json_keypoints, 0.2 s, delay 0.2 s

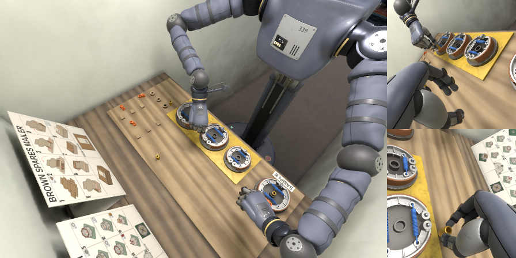R 467 -60 116, 0 -1 -100, 64 77 0, 4, tips 15 32 124, 16 58 125, 7 45 63, -10 42 56, -22 41 51. L 565 272 144, 1 -24 -97, 44 87 -21, 31, tips 15 -24 124, 24 -70 125, 7 -70 126, -10 -40 66, -22 -39 60. Base. Camera 806 239 800, -39 -40 -83, -75 66 3
{"right": {"points": [466.0, -59.1, 235.8, 459.0, -69.0, 115.8, 474.3, -50.6, 115.8], "thumb": [15.1, 32.3, 123.5], "index": [15.9, 57.7, 125.1], "middle": [6.9, 44.6, 62.8], "ring": [-10.3, 41.9, 56.0], "little": [-21.8, 41.4, 51.1]}, "left": {"points": [563.1, 301.0, 260.6, 576.1, 294.4, 138.8, 553.5, 249.6, 149.6], "thumb": [15.4, -23.6, 124.3], "index": [23.7, -69.7, 125.3], "middle": [6.8, -70.1, 125.7], "ring": [-9.8, -40.2, 65.8], "little": [-21.6, -39.1, 59.7]}, "base": [0.0, 0.0, 0.000]}

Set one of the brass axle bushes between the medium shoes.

{"right": {"points": [406.6, -28.4, 210.9, 399.3, -36.3, 91.0, 412.2, -21.0, 90.9], "thumb": [16.3, 45.8, 118.9], "index": [17.8, 44.8, 120.0], "middle": [6.9, 45.5, 63.1], "ring": [-10.2, 43.5, 55.4], "little": [-21.6, 42.1, 51.3]}, "left": {"points": [563.2, 301.4, 260.5, 576.2, 294.9, 138.7, 553.6, 250.1, 149.5], "thumb": [15.5, -23.5, 124.3], "index": [23.6, -69.1, 125.3], "middle": [6.8, -70.2, 125.6], "ring": [-9.8, -40.2, 65.1], "little": [-21.4, -39.1, 59.7]}}
